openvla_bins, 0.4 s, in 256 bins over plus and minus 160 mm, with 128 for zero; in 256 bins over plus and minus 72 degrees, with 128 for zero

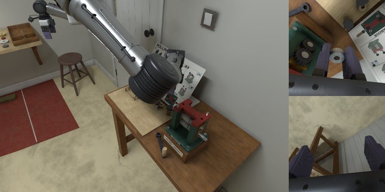R -645 -429 1180, 0 74 67, -11 -67 74, 94. L 131 -33 839, 0 74 67, 34 -64 69, 26. Base. Camera 767, 0 -74 -67

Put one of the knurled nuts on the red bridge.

128 128 128 128 128 128 255 175 144 60 128 101 103 0 128 128 128
